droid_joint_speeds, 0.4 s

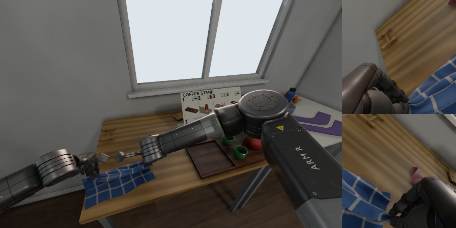R joints 107 12 -116 103 56 -63 97, 491 31 858, -1 0 -100, 99 14 -1, 0, tips 15 40 125, 23 51 126, 3 46 125, -12 47 122, -28 49 109. L joints 63 59 -65 123 40 -81 69, 470 247 858, 0 0 -100, -99 -14 0, 0, tips 14 -39 125, 22 -51 126, 5 -51 125, -13 -47 121, -28 -49 109. Torso joints 245. Base. Camera 126 -11 1353, 82 -13 -55, -14 -99 1

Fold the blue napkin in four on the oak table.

[0.18, 0.03, 0.07, -0.12, 0.10, 0.12, -0.29, 1.00, 0.000, 0.000, 0.000, 0.000, 0.000, 0.000, 0.000, 0.000, 0.000, 0.000, 0.000, 0.000, 0.000, 0.000, 0.000, 0.18, 0.02, 0.19, -0.14, 0.28, 0.06, -0.17, 1.00, 0.000, 0.000, 0.000, 0.000, 0.000, 0.000, 0.000, 0.000, 0.000, 0.000, 0.000, 0.000, 0.000, 0.000, 0.000, -0.002, 0.000, 0.000, 0.000]
